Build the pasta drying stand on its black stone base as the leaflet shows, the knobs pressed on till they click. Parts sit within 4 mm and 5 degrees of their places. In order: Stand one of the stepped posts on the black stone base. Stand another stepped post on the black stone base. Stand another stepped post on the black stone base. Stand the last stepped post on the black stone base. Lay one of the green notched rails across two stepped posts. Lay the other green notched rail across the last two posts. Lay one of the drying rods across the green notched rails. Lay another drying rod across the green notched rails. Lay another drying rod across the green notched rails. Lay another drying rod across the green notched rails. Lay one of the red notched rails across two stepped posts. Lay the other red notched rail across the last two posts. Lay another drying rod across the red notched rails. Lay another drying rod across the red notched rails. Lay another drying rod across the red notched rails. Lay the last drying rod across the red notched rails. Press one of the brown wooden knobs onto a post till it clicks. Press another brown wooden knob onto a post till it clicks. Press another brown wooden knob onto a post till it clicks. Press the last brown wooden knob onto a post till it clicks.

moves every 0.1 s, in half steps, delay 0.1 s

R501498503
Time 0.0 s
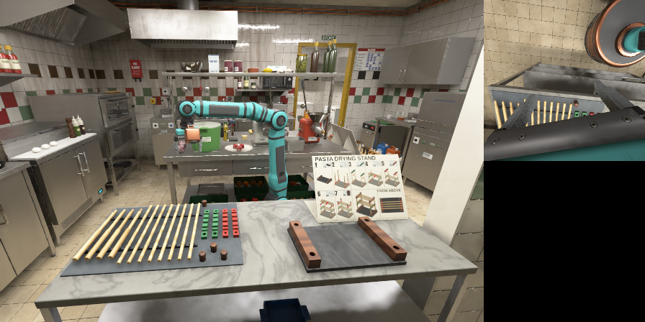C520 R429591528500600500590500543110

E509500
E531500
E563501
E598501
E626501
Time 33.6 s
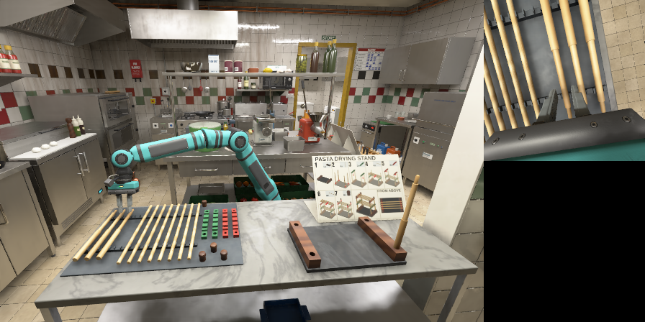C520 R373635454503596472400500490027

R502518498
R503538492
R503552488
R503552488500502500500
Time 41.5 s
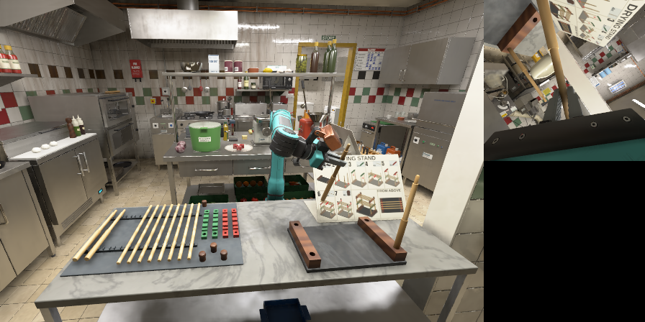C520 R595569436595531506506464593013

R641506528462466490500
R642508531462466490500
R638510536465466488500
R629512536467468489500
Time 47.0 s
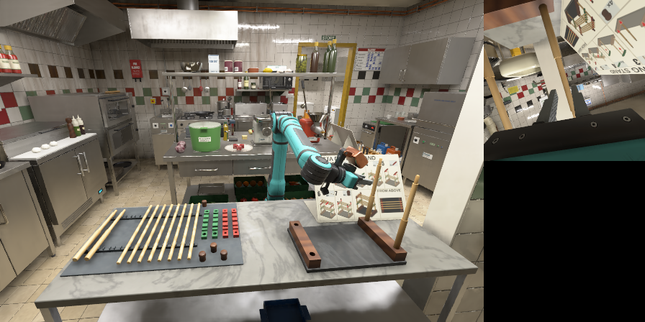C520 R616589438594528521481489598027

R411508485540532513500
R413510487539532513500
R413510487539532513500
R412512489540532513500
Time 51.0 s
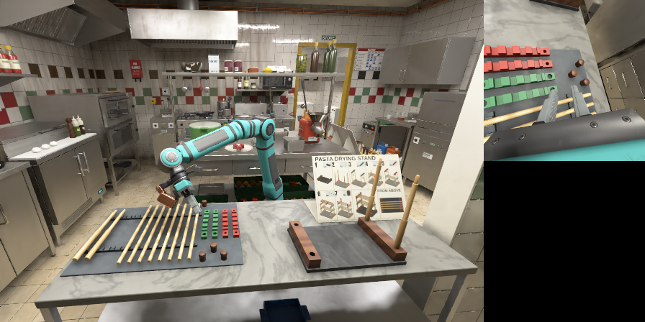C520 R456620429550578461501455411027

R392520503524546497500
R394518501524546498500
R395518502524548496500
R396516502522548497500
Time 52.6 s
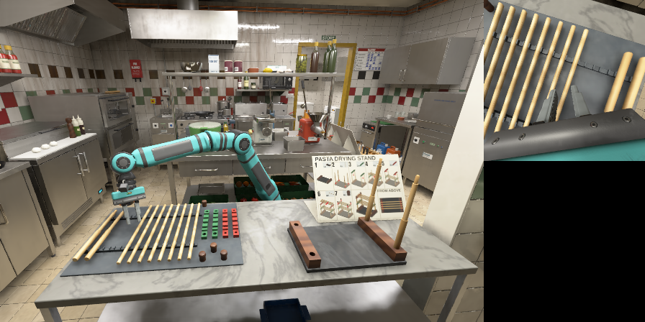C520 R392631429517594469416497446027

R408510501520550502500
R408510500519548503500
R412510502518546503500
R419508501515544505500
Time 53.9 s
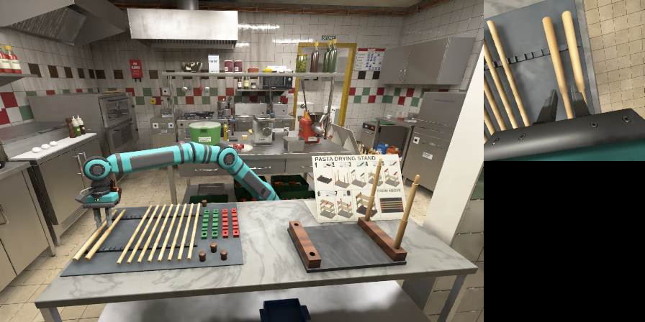C520 R366635428502599483400500491027

R502518500
R502538496
R503554492
R503554492
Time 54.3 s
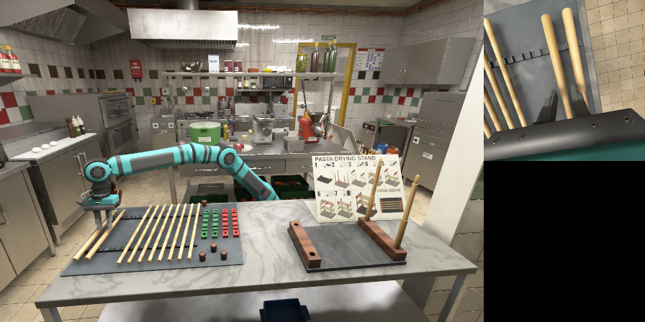C520 R366639428502598483400500491027

R505544494
R504526498
hold
R502502502
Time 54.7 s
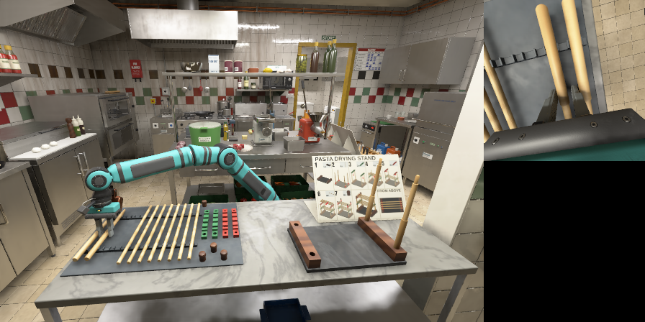C520 R367646427502599483400500491027

hold
R500496502500500500482
hold
hold
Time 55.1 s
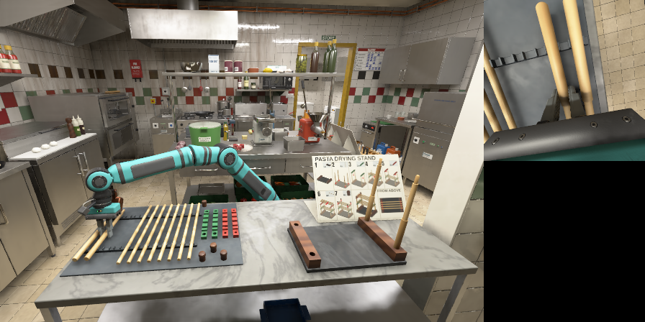C520 R367646427502599483400500491017

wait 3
R500482502
R500466502498500500500
R502438504498498500500
R504418504496492500500
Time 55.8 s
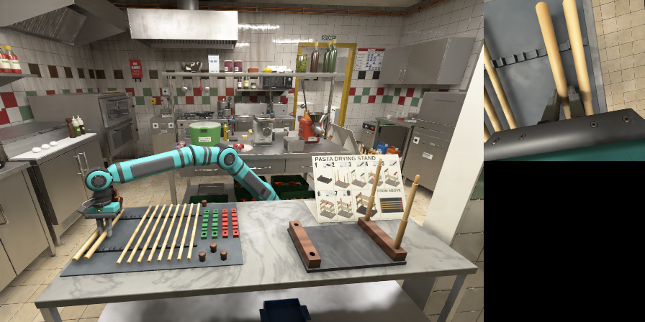C520 R366643427502598483400500491016

R509414507492480501500
R515424510488468503500
R521438511483460506500
R524446512481454507500
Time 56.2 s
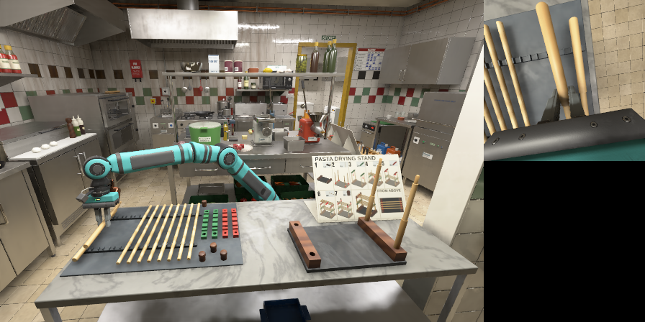C520 R368631427503598479402499480016

R528452511480454508500
R528456511479452508500
R531458509479454509500
R533458510478454510500
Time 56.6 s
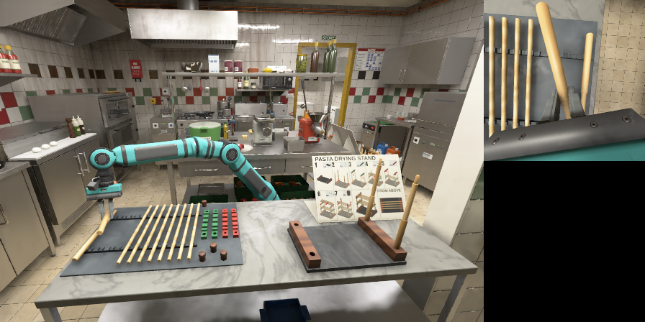C520 R372624429506595470410492457016

R535462507478454511500
R537462508477454512500
R539464507477454513500
R541462506476456514500
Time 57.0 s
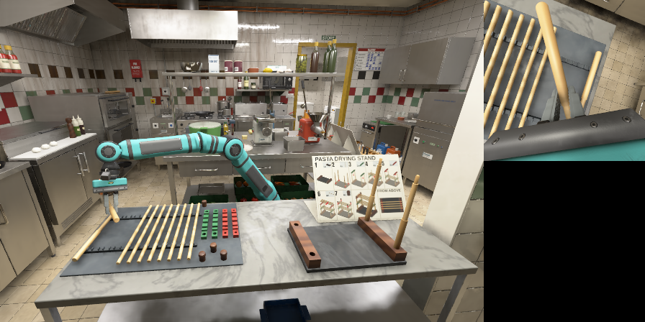C520 R376620429509592462422482440016

R541464504478456516500
R544466504477456517500
R547466504478456517500
R548468503475458517500
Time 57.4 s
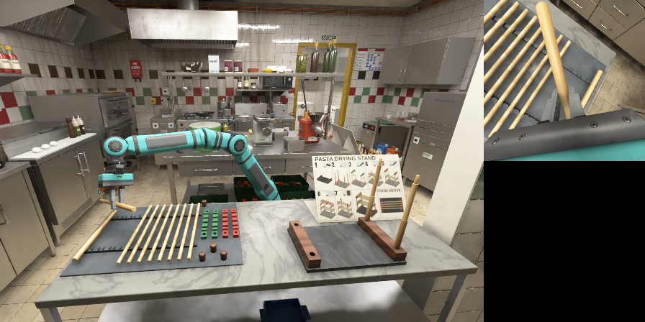C520 R382614430512588454441469426016

R551466503475458517500
R555468501476458517500
R557468501475458521500
R561470498474460521500
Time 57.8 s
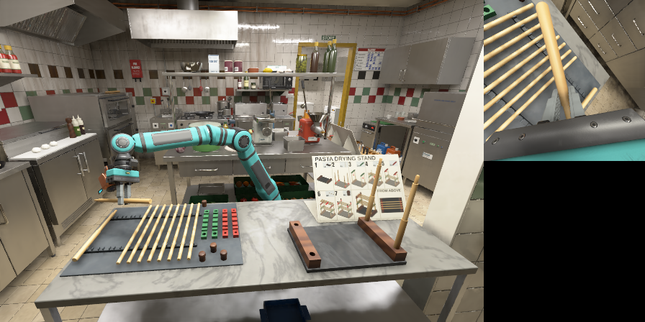C520 R391609430516582445465452419016

R565470496474460521500
R568472495473462521500
R572472492473462523500
R578474490474462523500
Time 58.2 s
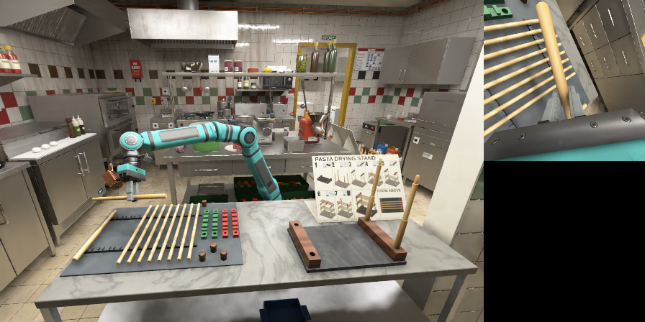C520 R400606429519577439486440421016

R583474489472462525500
R588476488473462525500
R591476487473464525500
R595476486472466524500
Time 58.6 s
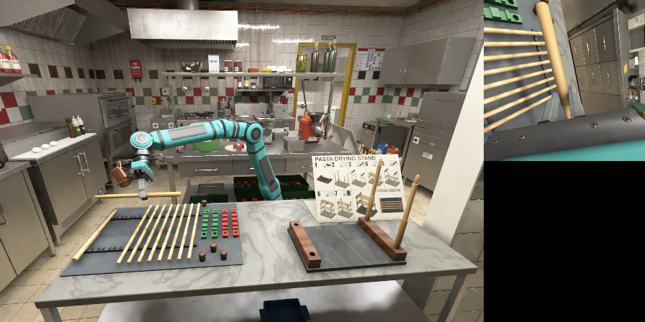C520 R414602426523569431513428432016

R599478483471466526500
R604478480470466526500
R610480479470466528500
R613480478469468528500
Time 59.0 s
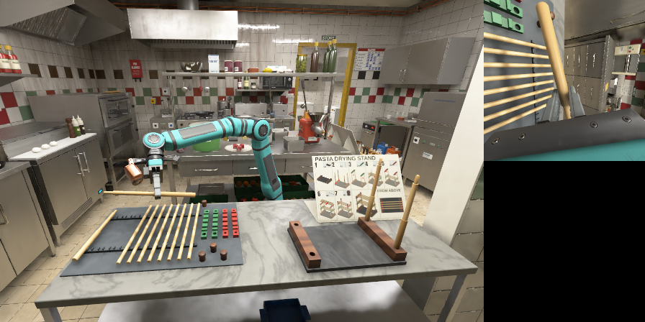C520 R429599423527562426535422448016

R618482476468468529500
R624482474468468528500
R627484472468470527500
R632486471468470528500
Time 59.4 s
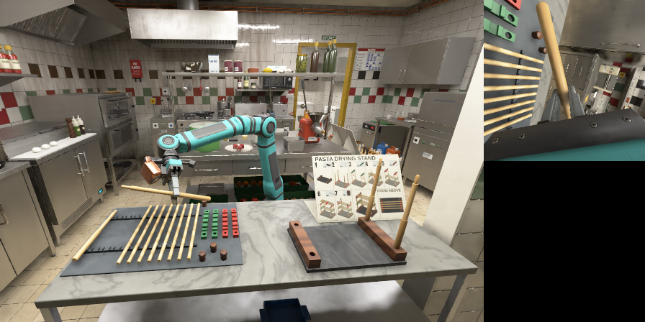C520 R447597419531554422554422468016

R635486469468472530500
R639488470468472529500
R642488467467474530500
R644490466466474528500
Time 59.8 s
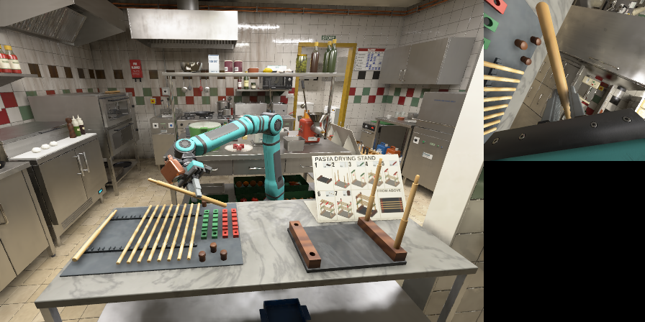C520 R465595414535546419568428488016

R647490466467476529500
R648492466468478528500
R648492464468478528500
R647494465468478528500
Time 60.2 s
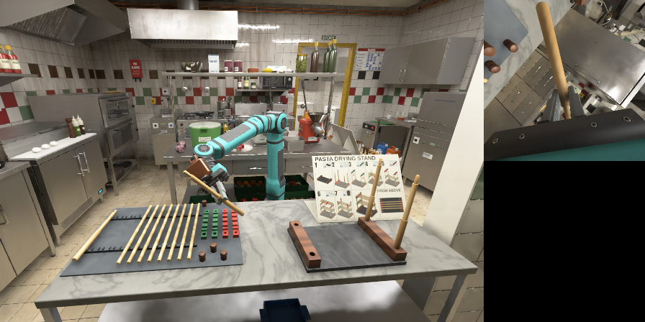C520 R490594408540537416580441512016

R646494464467480529500
R645496465467482529500
R646496466469482529500
R645496467470484528500
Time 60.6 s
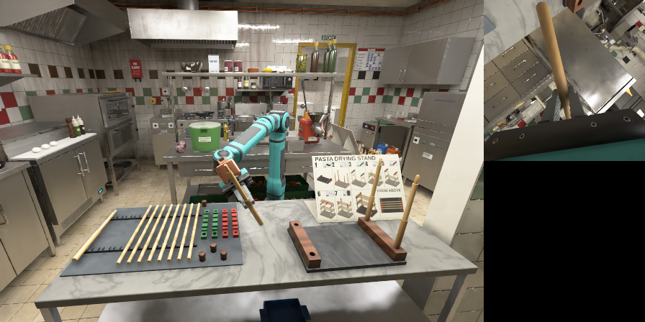C520 R510594402543530415585455527016

R644498467472484526500
R642500468473484526500
R642502469471484527500
R639504469472486527500
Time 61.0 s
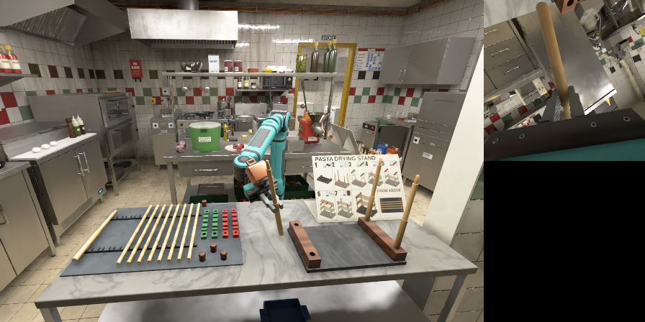C520 R535594396547522415588476542016

R634504472474488525500
R624504474477488522500
R599502481482490517500
R571502487486492513500
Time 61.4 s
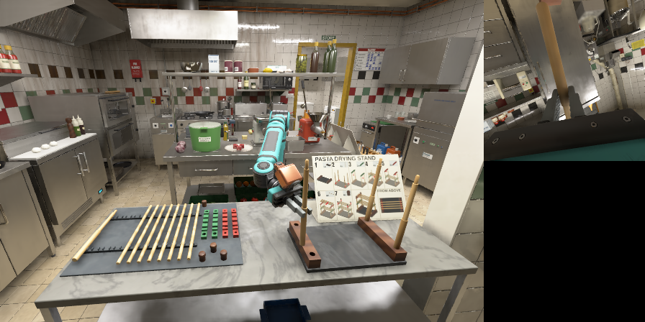C520 R555595391550517415587494550016

R541500494
hold
hold
hold
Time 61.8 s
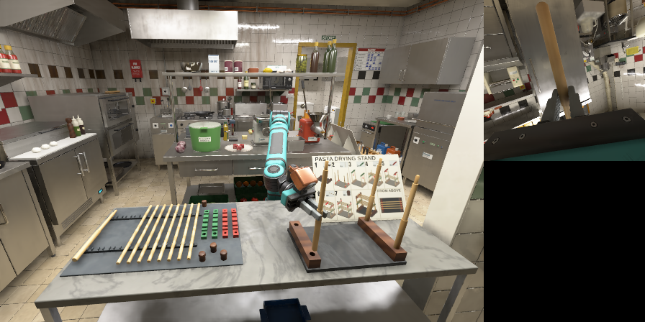C520 R562596389551516416585500552016

hold
hold
R501496503
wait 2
R499504509
R496512514
R495522516
R496524514
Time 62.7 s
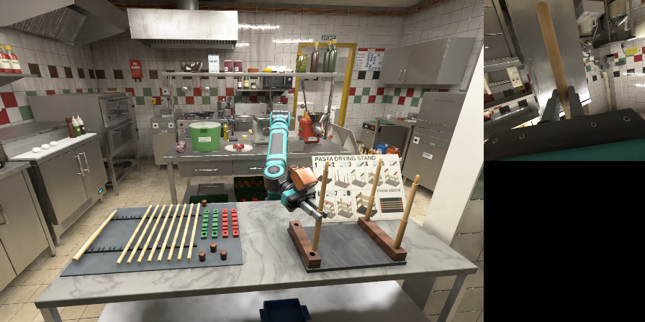C520 R562596390551516416585500552016

R499526509503500499500
R500522504
R501520503
R501518503
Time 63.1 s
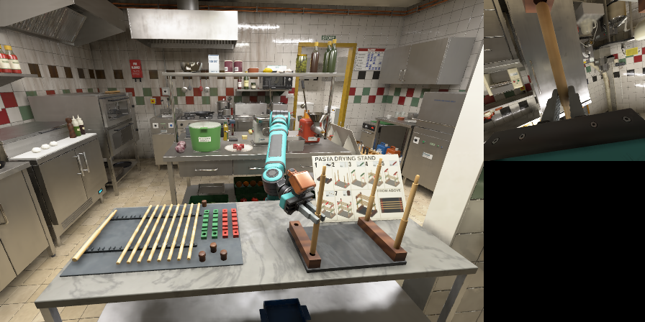C520 R561601391551516416585499552016

R501524503
R501530503
R501536503
R501538503
